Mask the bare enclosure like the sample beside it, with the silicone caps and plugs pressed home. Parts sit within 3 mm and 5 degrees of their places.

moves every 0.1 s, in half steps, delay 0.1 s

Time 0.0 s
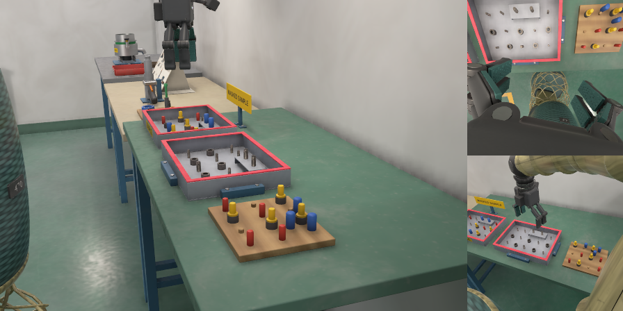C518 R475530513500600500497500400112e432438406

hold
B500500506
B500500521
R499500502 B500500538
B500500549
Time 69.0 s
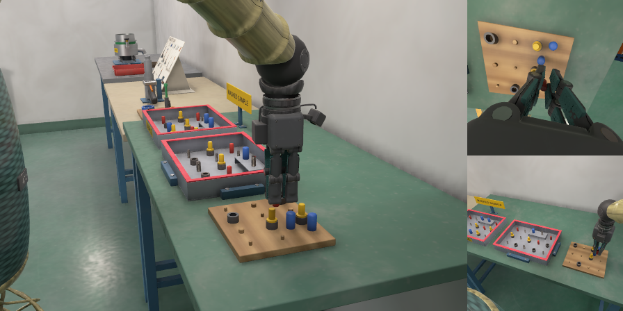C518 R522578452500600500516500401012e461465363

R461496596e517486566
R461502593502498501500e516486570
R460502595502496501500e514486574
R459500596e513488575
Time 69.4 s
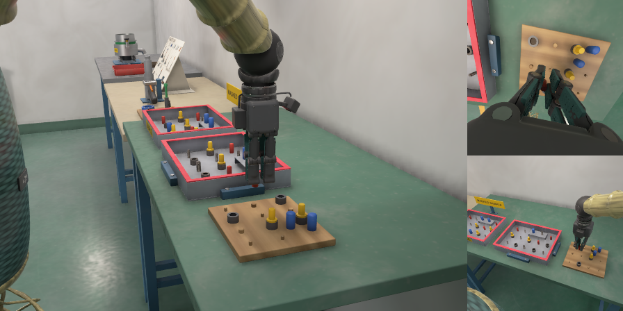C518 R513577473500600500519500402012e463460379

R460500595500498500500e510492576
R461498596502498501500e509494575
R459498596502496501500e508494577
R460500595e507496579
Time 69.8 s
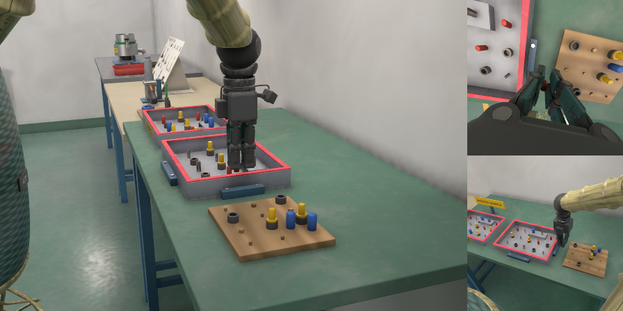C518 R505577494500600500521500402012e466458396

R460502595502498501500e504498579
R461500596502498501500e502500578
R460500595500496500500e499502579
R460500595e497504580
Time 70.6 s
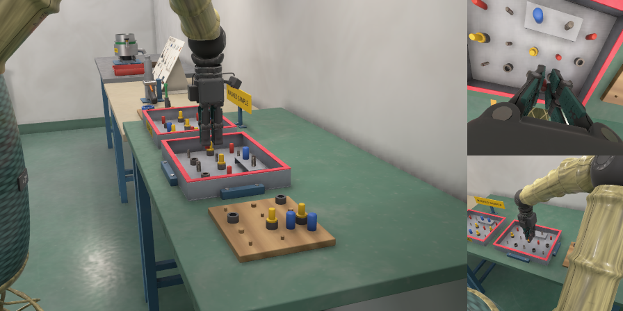C518 R487576537500600500525500403012e465458433

R460502595500498500500e488516579
R461502593e486518578
R463506590503496499500e487520576
R466514580e489522568
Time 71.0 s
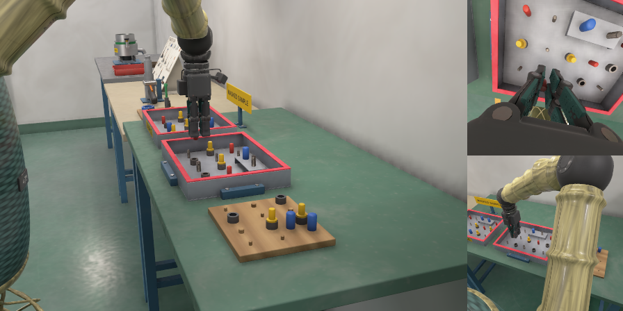C518 R479577558500600499527499404012e463462451

R472524562500498500500e493524559
R484534539500498500500
R492538521
R496532507
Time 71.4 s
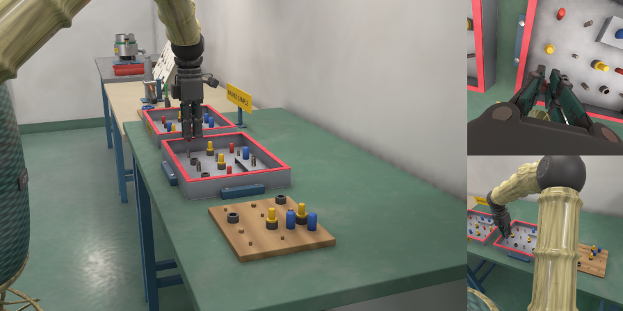C518 R474583570500600499529499404012e461467465

R500522500
R501512498
hold
hold
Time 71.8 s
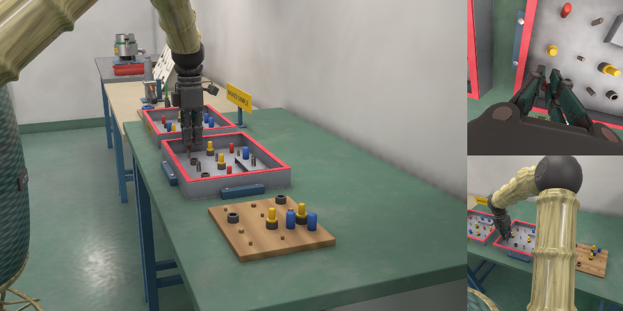C518 R474588570500600500529500404012e461469467

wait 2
R498502499
R497504498
R498506499
R500508500
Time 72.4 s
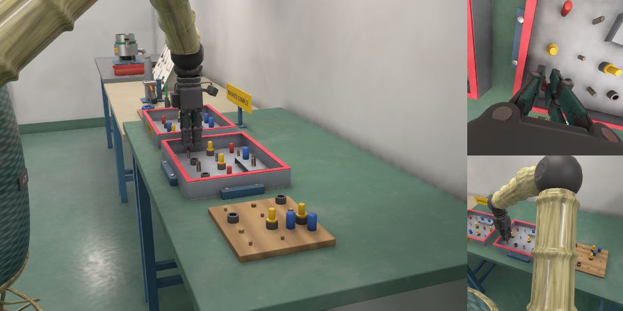C518 R473588570500600500529500404012e461469467

R500510500
R500510500
R500506500
hold
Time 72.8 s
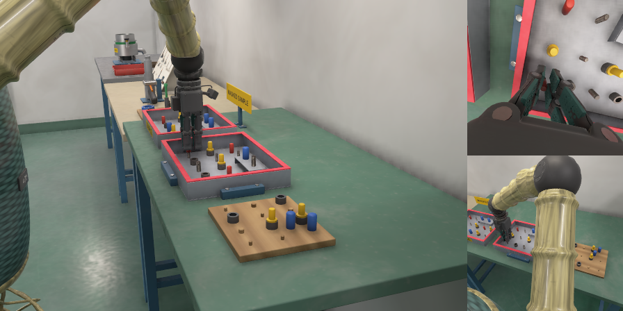C518 R473590570500600500529500404012e461470468

hold
R500514500500500500494
R500528500500500500494e510516506
R499534502500500500494
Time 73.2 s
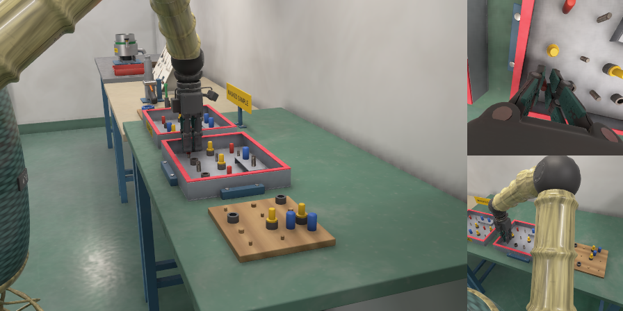C518 R473592570500600500529500404011e462470469

R500532500
R499526502
hold
hold
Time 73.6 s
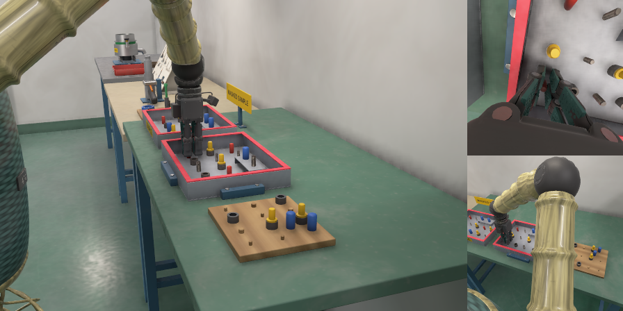C518 R473595570500600500529500404011e463472470

hold
hold
hold
R499508502
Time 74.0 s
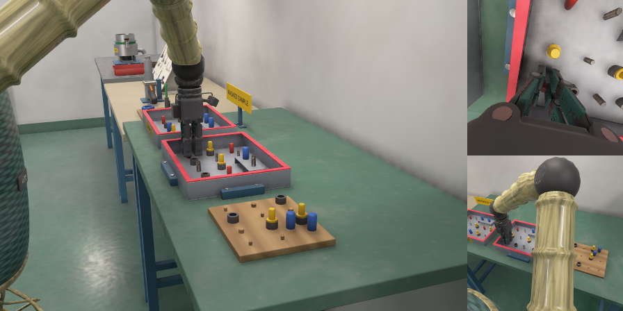C518 R473595570500600500529500404011e463473470

R499496502
R499494502
hold
hold
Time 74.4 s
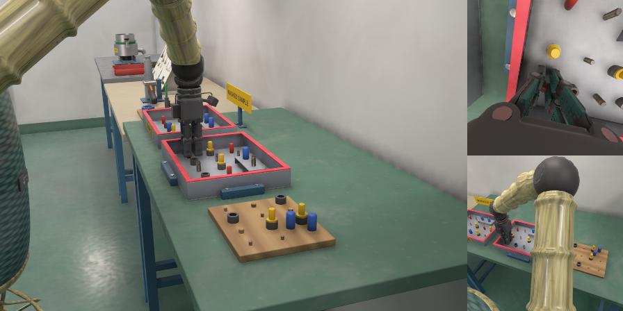C518 R473595570500600500529499404011e462472470

R499494502502500501520
hold
hold
hold
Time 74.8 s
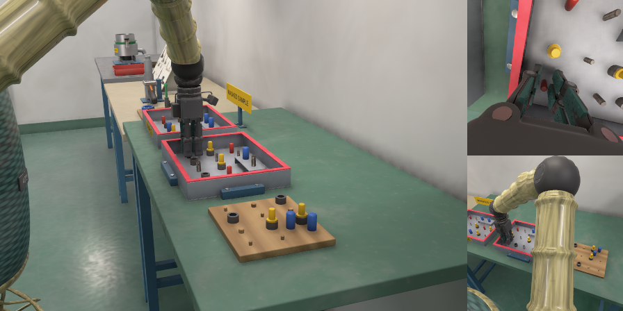C518 R473594570500600500529500404031e462472469

hold
hold
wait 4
R499500497
hold
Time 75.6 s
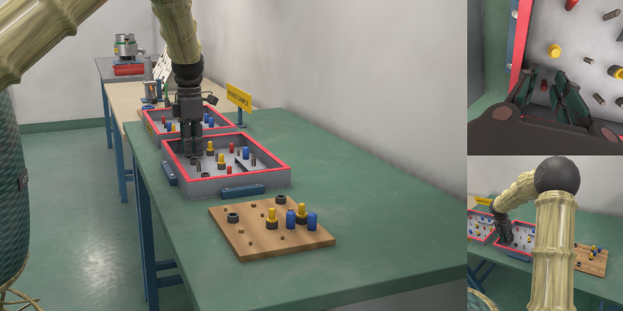C518 R473594570500600500529500404031e463472469

R500500500
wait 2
R500482500
R501460498
R507440488500504500500e494474471
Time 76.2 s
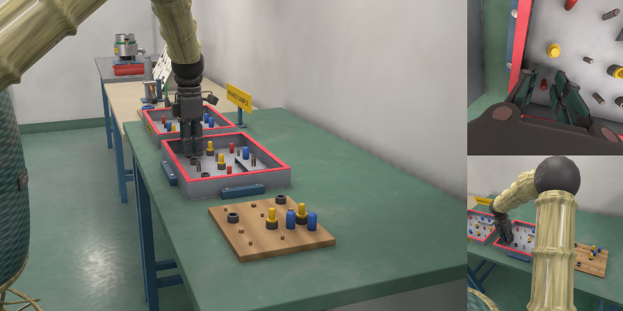C518 R473593570500600500529500404031e462471469

R514434473500510500500e495468457
R530450446500516500500e500466442
R544472419500520500500e506468431
R551488407500520500500e509474426
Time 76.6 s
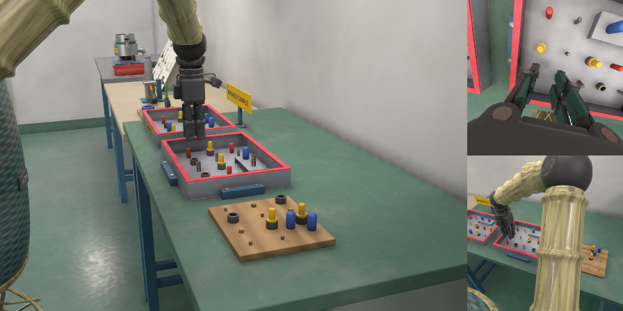C518 R477581563500600500522500402031e461464459

R554498406499520502500e511480427
R553500408497520501500e509484431
R551500407498520499500e507484430
R552500405498520499500e504484430
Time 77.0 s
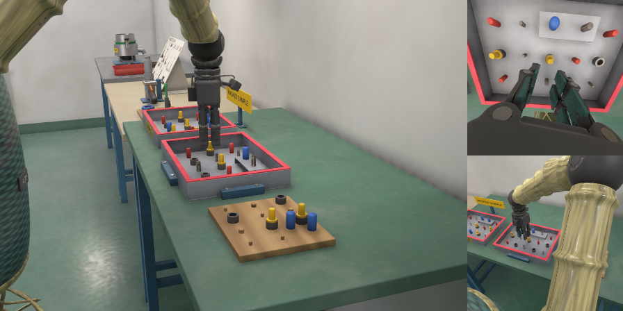C518 R488579543500600500507500400031e463459443

R552500405500520500500e503486432
R553500408500520500500e503490432
R553498408498520499500e502492434
R551498407497520501500
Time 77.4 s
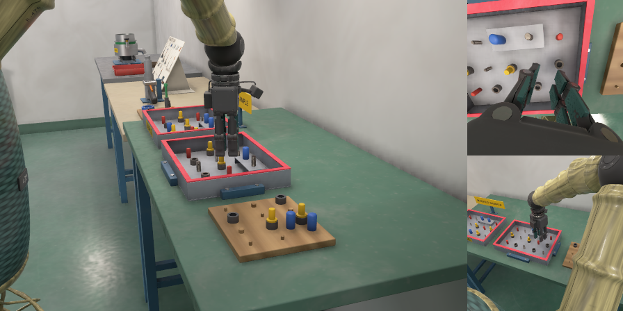C518 R500579522500600501491501400031e464456427

R551500407497520501500
R553500408498518499500e499498436
R553500408500518500500
R552500405500520500500
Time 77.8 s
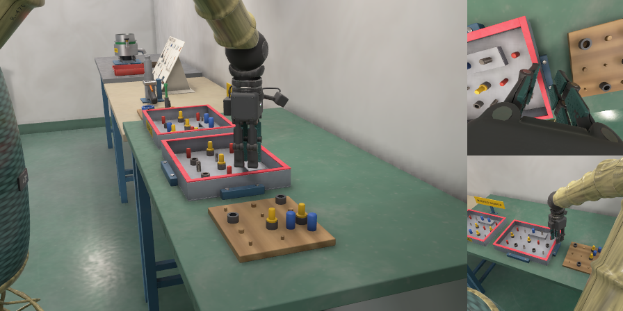C518 R511579501500600500476500403031e464455412

R552498405498520499500e494500443
R552498410498520499500e497504442
R553500408498520499500e498506445
R553502408498520499500e496506449
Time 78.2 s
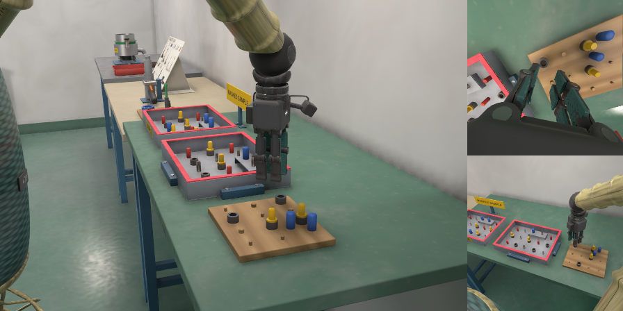C518 R523579480500600501462501408031e464456398

R551500411498520499500e495506453
R544502422500520500500e498506461
R538504432500520500500e498506468
R531508444498520499500e501506479
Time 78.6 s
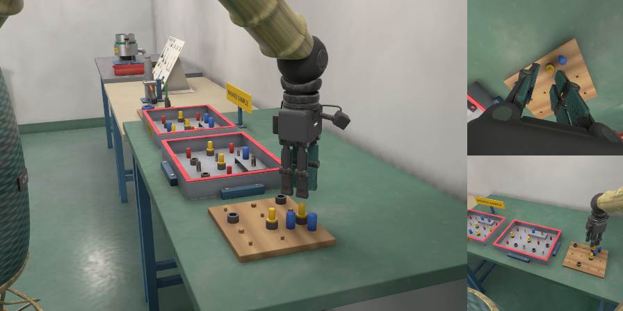C518 R534580460500600501448501415031e463458387

R523510458498518499500
R514514476498512499500
R507516488
R502510497
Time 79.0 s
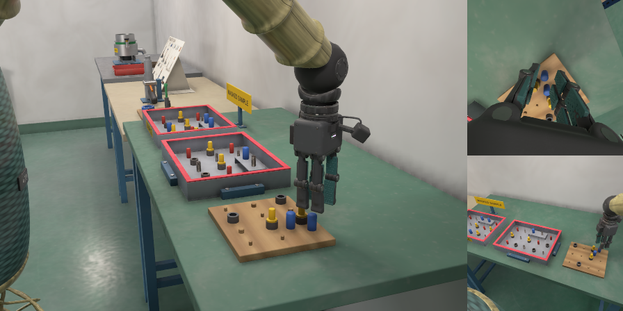C518 R539582451500600500437500422031e464459383

R500502500500500500500
hold
R499500502
hold
hold
